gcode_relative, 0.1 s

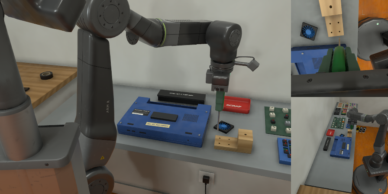R 280 -402 989, 0 -1 -100, -95 31 0, 24. Base. Camera -486 -192 1438, 88 3 -47, 0 -100 -5

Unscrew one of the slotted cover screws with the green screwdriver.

G91 G1 X2.0 Y16.8 Z-0.6 A0.0 B0.0 C0.0 S0.0
